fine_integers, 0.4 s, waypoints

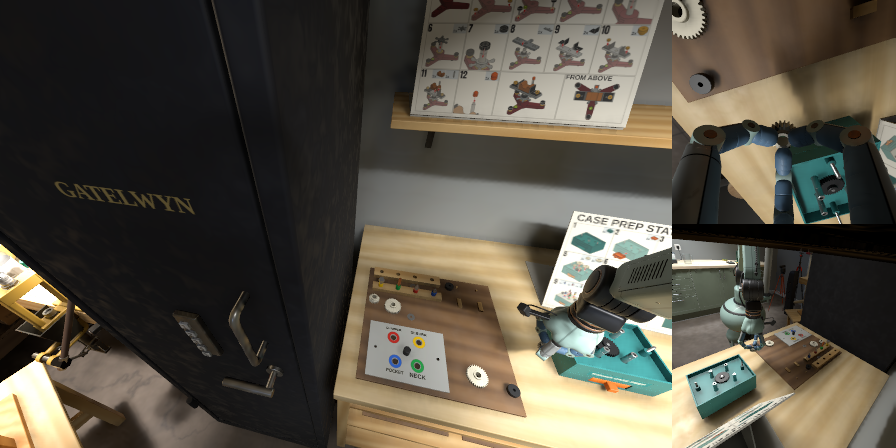R 413 -215 953, 9 -8 -99, 68 -72 12, 14, tips 0 -16 132, 12 7 132, -13 7 132. Base. Camera 53 227 1567, 74 15 -65, 20 -98 0
41292,-21530,95326,28180,11241,826,1357,0,-1551,13228,1193,692,13247,-1325,714,13223,0,0,0

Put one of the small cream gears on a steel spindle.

42671,-37627,98870,26989,9870,1949,0,0,-610,12621,44,-62,12299,-74,11,12275,6,3,-1
